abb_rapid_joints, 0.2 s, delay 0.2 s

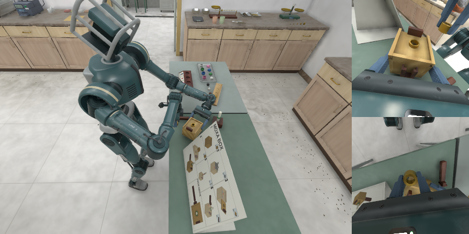R joints 73 24 -85 114 -106 92 -99, 355 -29 112, 2 3 -100, -15 99 3, 33. L joints 44 12 -36 50 -83 95 -97, 480 35 52, -39 -82 -41, -91 42 1, 93. Torso joints 462. Base. Camera 456 -687 894, -10 67 -74, 98 17 2
T_ROB_R: MoveAbsJ [73.0,23.6,-85.4,114.2,-106.1,92.2,-99.1], vmax, fine, tool0;
T_ROB_R: g_MoveTo 33.4;
T_ROB_L: MoveAbsJ [44.3,12.4,-35.6,49.7,-82.6,95.4,-97.3], vmax, fine, tool0;
T_ROB_L: g_MoveTo 92.9;
Set_torso [462.2];
Set_base [0.0,0.0,0.0];

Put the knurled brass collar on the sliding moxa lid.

T_ROB_R: MoveAbsJ [78.8,18.1,-81.6,102.7,-100.0,94.4,-112.9], vmax, fine, tool0;
T_ROB_R: g_MoveTo 29.5;
T_ROB_L: MoveAbsJ [44.3,12.3,-35.6,49.5,-82.6,95.4,-97.4], vmax, fine, tool0;
T_ROB_L: g_MoveTo 87.0;
Set_base [0.0,-0.1,0.0];
